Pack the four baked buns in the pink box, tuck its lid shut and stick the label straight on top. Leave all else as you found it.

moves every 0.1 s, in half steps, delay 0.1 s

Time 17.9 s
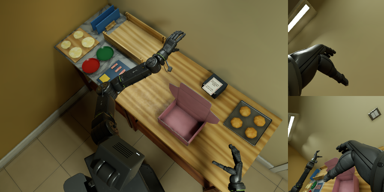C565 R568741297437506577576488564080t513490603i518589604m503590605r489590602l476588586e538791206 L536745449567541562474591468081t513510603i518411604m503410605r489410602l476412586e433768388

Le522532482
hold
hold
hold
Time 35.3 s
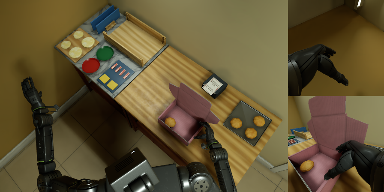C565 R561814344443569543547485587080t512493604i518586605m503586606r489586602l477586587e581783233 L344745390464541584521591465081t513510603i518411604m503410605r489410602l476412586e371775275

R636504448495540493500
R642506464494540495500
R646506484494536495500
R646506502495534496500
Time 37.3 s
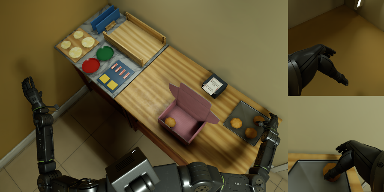C565 R659824365485578560589484543080t512493604i518586605m503586606r489586602l477586587e602775269 L344745390464541584521591465081t513510603i518411604m503410605r489410602l476412586e371775275

hold
hold
R499510502494500499500
R498522504487498496500
R497538507478496494500
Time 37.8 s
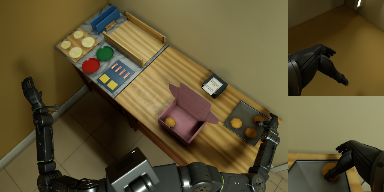C565 R659825365485579560589485543080t512493604i518586605m503586606r489586602l477586587e602776270 L344745390464541584521591465081t513510603i518411604m503410605r489410602l476412586e371775275

R496550509471494491500
R497554512472494493500
R497554510477496493500
R497548507
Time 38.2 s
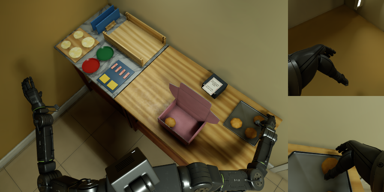C565 R659833366487587548587487547080t512493604i518586605m503586606r489586602l477586587e602776276 L344745390464541584521591465081t513510603i518411604m503410605r489410602l476412586e371775275

R497540505492500498500t500504500i500498500m500498500r500497500
R496528503t500509500i500492500m500492500r500491500l500496502
R497514501498500499500t500511500i500489500m500489500r500489500l500493504
Rt500502501i500499500m500500499r500496500l500494503
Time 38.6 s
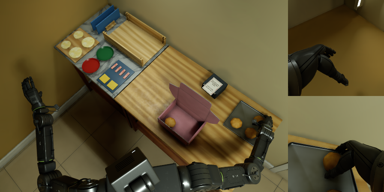C565 R658841367488590542587489548069t513499605i518580606m503581606r489580602l477584588e600778282 L344745390464541584521591465081t513510603i518411604m503410605r489410602l476412586e371775275

R501500498t500507500i500497500m500499499r500496500l500493503
Rt500508500i500497500m500498500r500496500l500494502
Rl500496501
hold
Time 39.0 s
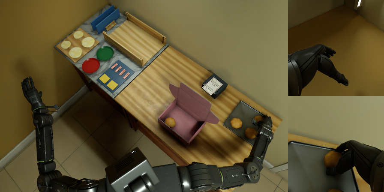C565 R658841367488590542587489548060t513505605i518576606m503578605r489575602l477576591e600778283 L344745390464541584521591465081t513510603i518411604m503410605r489410602l476412586e371775275

Rt500504500i500497500m500497500r500497500l500498500
R499486497i500497500
R500462496t499504500i500497500m500497500l500498500
R492430489502498501500i500497500r500498500l500498500
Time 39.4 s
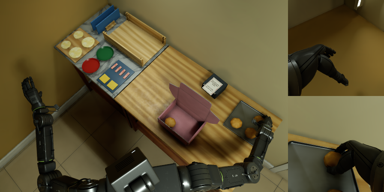C565 R658839367488590542587489548052t513509605i518573606m503575605r489571602l477572592e601777281 L344745390464541584521591465081t513510603i518411604m503410605r489410602l476412586e371775275

R477404478502492501500t500502500m500498500r500497500l500498500
R450404467504482502500t500501500l500498500
R418424454505472503500
R391448445509464504500r500498500
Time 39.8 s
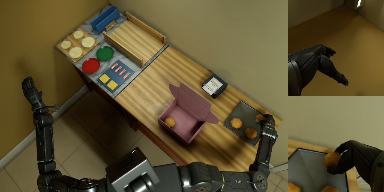C565 R654827364486590542584489553051t513509605i518572606m503573605r489569602l477569592e604773272 L344745390464541584521591465081t513510603i518411604m503410605r489410602l476412586e371775275

R378462441509460504500t500500499
R372468438509458504500
R372470438509458504500e469496403
R372472438511456505500t500501500m500499500l500499500e452516410
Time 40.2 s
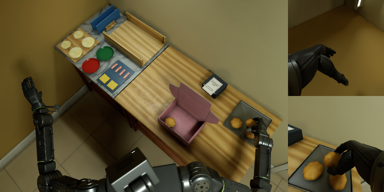C565 R635820355475587542571487569051t513508604i518571606m503573605r489568602l477569592e602771254 L344745390464541584521591465081t513510603i518411604m503410605r489410602l476412586e371775275

R371472440511456505500e439532419
R371472440511456505500e434534426
R370472442511456505500r500499500e429534435
R368474447511456505500e431532444
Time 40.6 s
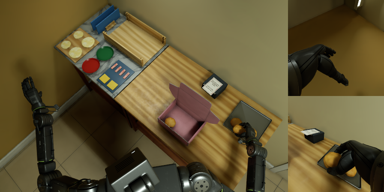C565 R614816345464585539554485583051t513508604i518571606m503573605r489567602l477568592e594774240 L344745390464541584521591465081t513510603i518411604m503410605r489410602l476412586e371775275

R364476454510458507500e440524453
R362482469508458506500
R359486483508460506500
R359492503509462504500
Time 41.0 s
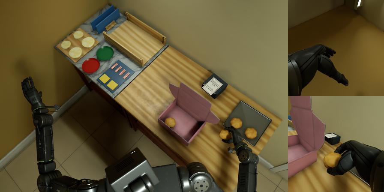C565 R592812338454582533534481592051t513508604i518571606m503573605r489567602l477568592e584778231 L344745390464541584521591465081t513510603i518411604m503410605r489410602l476412586e371775275

R360498519509466504500
R362504537506470505500
R367508553506474505500
R375514566505478504500
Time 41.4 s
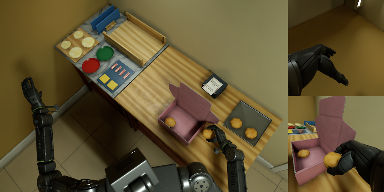C565 R569812341447580527517478596051t513508604i518571606m503573605r489567602l477568592e582781231 L344745390464541584521591465081t513510603i518411604m503410605r489410602l476412586e371775275

R380518577505482503500e507552586
R392518576504486502500e499552589
R410514567504488502500e491546582
R436510549
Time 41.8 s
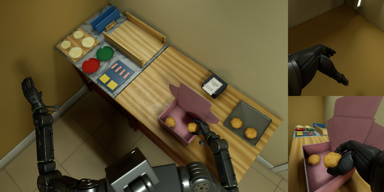C565 R550815352443579523508477597051t513508604i518571606m503573605r489567602l477568592e582789244 L344745390464541584521591465081t513510603i518411604m503410605r489410602l476412586e371775275

hold
hold
R496500503
hold
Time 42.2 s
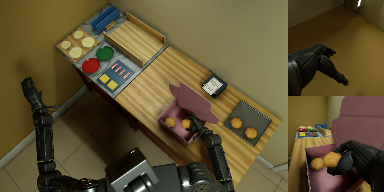C565 R544816357442578523505476597051t513508604i518571606m503573605r489567602l477568592e580793251 L344745390464541584521591465081t513510603i518411604m503410605r489410602l476412586e371775275

R500500500
R498502499501498498500
R493518497495496491500
R485540495491494482500
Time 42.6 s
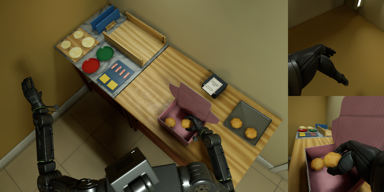C565 R543817357443579522504476597051t513508604i518571606m503573605r489567602l477568592e580794252 L344745390464541584521591465081t513510603i518411604m503410605r489410602l476412586e371775275

R476566495484490472500
R470582494482488464500
R467586495482488464500
R468582493484490468500
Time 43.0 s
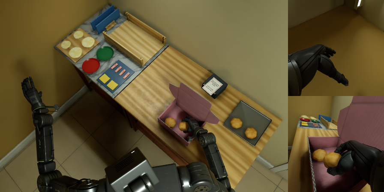C565 R539829356456589511495485599051t513508604i518571606m503573605r489567602l477568592e578797256 L344745390464541584521591465081t513510603i518411604m503410605r489410602l476412586e371775275

R473570491489492477500
R479554492492494485500
R487536494t500498501i500503500m500502500r500504500l500504500
Rt500491501i500509500m500507500r500512501l499511498
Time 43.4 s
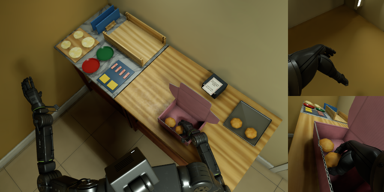C565 R535839355466594505490491599051t513508604i518571606m503573605r489567602l477568592e575799258 L344745390464541584521591465081t513510603i518411604m503410605r489410602l476412586e371775275

R499508497t500488500i500512500m500511500r500516500l500513497
Rt500490500
Rr500507499l501505498
Rl500503499
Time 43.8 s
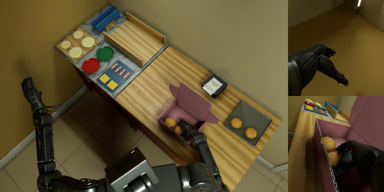C565 R535841355466594504490492599075t513496605i518583606m503583605r489583602l477582589e574800258 L344745390464541584521591465081t513510603i518411604m503410605r489410602l476412586e371775275

hold
hold
R511474501503502504500
R521448503506504510500
R531418504512508521500
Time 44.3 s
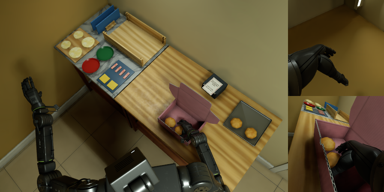C565 R536837355465593506491490599076t513495605i518584606m503584605r489585602l477583588e575799258 L344745390464541584521591465081t513510603i518411604m503410605r489410602l476412586e371775275

R539402503516512530500t500498500i500502500m500502500r500502500l500502499
R546394496520516536500e526472459
R557398483519520538500e519468443
R575420456517526533500e508460415
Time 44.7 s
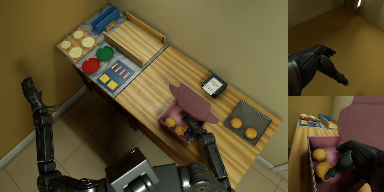C565 R541823356452586516500482598080t513493604i518586605m503585605r489586602l477585588e579796254 L344745390464541584521591465081t513510603i518411604m503410605r489410602l476412586e371775275

R591446431513532524500e495450391
R602470409506536514500e482440376
R606484400502538510500e473432376
R611494400501540507500e464432387
